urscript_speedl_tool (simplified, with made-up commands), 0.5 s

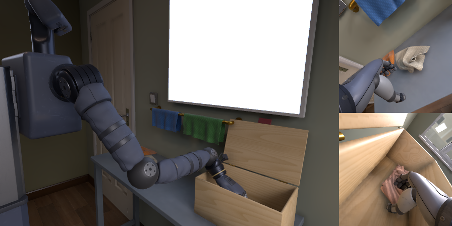R 259 478 674, 6 100 -6, 71 -9 -70, 59, tips 15 10 124, 21 84 125, 4 84 125, -12 85 121, -27 86 109. L -308 376 1129, 1 100 0, -74 0 -68, 73, tips 15 -3 125, 21 -91 126, 4 -91 125, -12 -92 122, -28 -93 108. Camera 506, 0 15 99, 100 -1 0

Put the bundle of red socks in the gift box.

right: speedl(in_tool([0.000, 0.000, 0.005, 0.00, 0.00, 0.00]), a=5)
right: rq_move(123)
right: set_thumb([0.000, 0.018, -0.001])
right: set_index([0.000, -0.008, -0.001])
right: set_middle([0.000, -0.005, -0.001])
right: set_ring([0.000, -0.014, 0.000])
right: set_little([0.000, -0.014, 0.000])
left: speedl(in_tool([0.000, 0.000, 0.000, 0.00, 0.00, 0.00]), a=5)
left: rq_move(61)
left: set_thumb([0.000, 0.000, 0.000])
left: set_index([0.000, 0.000, 0.000])
left: set_middle([0.000, 0.000, 0.000])
left: set_ring([0.000, 0.000, 0.000])
left: set_little([0.000, 0.000, 0.000])
